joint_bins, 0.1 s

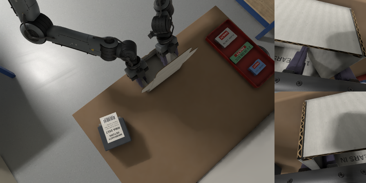R joints 18 18 -46 86 -8 -64 56, 541 -105 22, 50 -1 -86, 1 100 -1, 14. L joints 19 17 -48 87 -5 -65 54, 543 74 37, 53 -2 -85, 1 100 -1, 56. Torso joints 572. Base. Camera 730 -296 939, -18 15 -97, 63 78 0

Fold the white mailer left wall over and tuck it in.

128 128 128 128 128 128 128 31 129 128 127 128 129 128 128 152 128 128 128 128
